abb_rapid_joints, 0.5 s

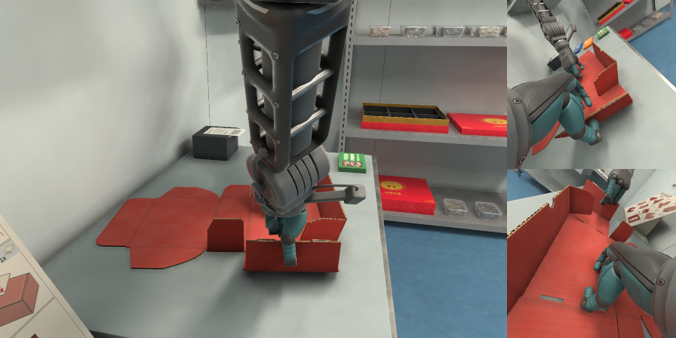R joints 5 37 -94 86 -30 -15 45, 76 -68 856, 0 1 -100, 24 97 1, 25, tips 17 19 106, 16 74 107, 6 44 74, -10 40 66. L joints 16 58 -105 98 46 4 -39, 62 190 913, 1 -9 -100, 1 100 -9, 20, tips 16 -17 107, 18 -60 108, 6 -44 75, -10 -40 66. Torso joints 709. Base. Camera 106 733 1254, 2 -94 -35, -100 -2 0
T_ROB_R: MoveAbsJ [5.3,36.6,-93.6,85.7,-30.4,-14.9,45.3], vmax, fine, tool0;
T_ROB_R: g_MoveTo 24.9;
T_ROB_R: Set_thumb [17.2,19.2,106.1];
T_ROB_R: Set_index [16.4,74.4,106.9];
T_ROB_R: Set_middle [5.9,43.9,74.4];
T_ROB_R: Set_ring [-10.0,40.3,66.1];
T_ROB_L: MoveAbsJ [16.1,58.2,-105.1,98.2,46.3,4.1,-39.1], vmax, fine, tool0;
T_ROB_L: g_MoveTo 19.7;
T_ROB_L: Set_thumb [15.9,-17.1,106.6];
T_ROB_L: Set_index [18.1,-60.0,107.9];
T_ROB_L: Set_middle [6.2,-43.6,74.7];
T_ROB_L: Set_ring [-9.9,-39.9,65.6];
Set_torso [708.8];
Set_base [0.0,0.0,0.0];

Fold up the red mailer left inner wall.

T_ROB_R: MoveAbsJ [3.8,35.0,-92.0,82.3,-32.1,-13.9,45.9], vmax, fine, tool0;
T_ROB_R: g_MoveTo 30.3;
T_ROB_R: Set_thumb [21.1,19.0,108.1];
T_ROB_R: Set_index [14.4,83.5,112.9];
T_ROB_R: Set_middle [6.0,43.9,74.5];
T_ROB_R: Set_ring [-10.0,40.3,66.3];
T_ROB_L: MoveAbsJ [15.2,59.2,-103.7,99.0,46.4,2.7,-39.7], vmax, fine, tool0;
T_ROB_L: g_MoveTo 14.7;
T_ROB_L: Set_thumb [15.7,-18.8,106.4];
T_ROB_L: Set_index [18.4,-52.1,108.1];
T_ROB_L: Set_middle [6.1,-43.7,74.8];
T_ROB_L: Set_ring [-9.9,-39.9,65.5];
Set_torso [707.4];
Set_base [0.0,0.1,0.0];
